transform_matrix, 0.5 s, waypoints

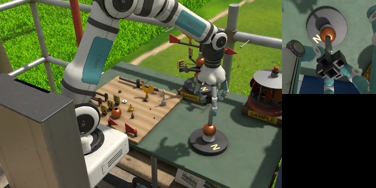R 533 -237 232, 5 -1 -100, 77 -64 4, 34, tips 0 -25 145, 89 -29 145, 14 20 145, -15 21 146, -89 -29 145. Base. Camera -421 -590 901, 68 49 -54, 56 -83 -5
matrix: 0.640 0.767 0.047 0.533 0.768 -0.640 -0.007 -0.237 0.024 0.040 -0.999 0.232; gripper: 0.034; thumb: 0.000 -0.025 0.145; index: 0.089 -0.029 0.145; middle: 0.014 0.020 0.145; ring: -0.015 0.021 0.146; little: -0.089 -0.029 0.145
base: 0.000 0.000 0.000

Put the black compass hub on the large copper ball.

matrix: 0.635 0.771 0.044 0.532 0.772 -0.635 -0.014 -0.241 0.017 0.043 -0.999 0.222; gripper: 0.019; thumb: 0.000 -0.012 0.139; middle: 0.009 0.011 0.140; ring: -0.008 0.010 0.140
